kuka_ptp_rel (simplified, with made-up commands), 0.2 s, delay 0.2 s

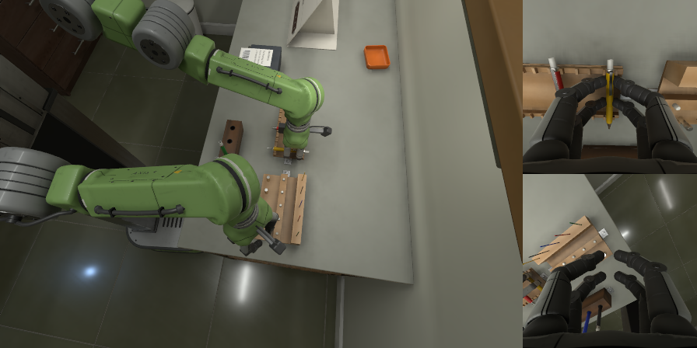R joints 0 -24 95 31 136 118 -92, 520 -218 163, 11 -8 -99, -62 -79 0, 12, tips 18 -15 146, 18 14 147, -18 14 147, -18 -14 147. L joints -15 29 35 16 29 -96 128, 608 61 26, 0 0 -100, -9 -100 0, 6, tips 19 10 146, 18 -11 146, -18 -11 147, -18 11 146. Torso joints 770. Base. Camera 561 -296 716, -7 37 -93, 100 6 -5

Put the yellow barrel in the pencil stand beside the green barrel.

R: PTP_REL {A1 -0.01, A2 0.02, A3 -0.38, A4 0.10, A5 0.21, A6 -0.39, A7 0.24}
R: GRIP(12.6)
L: PTP_REL {A1 0.01, A2 -2.64, A3 3.12, A4 3.87, A5 2.64, A6 -5.82, A7 -4.99}
L: GRIP(0.0)
SET_torso({t1 2.5})
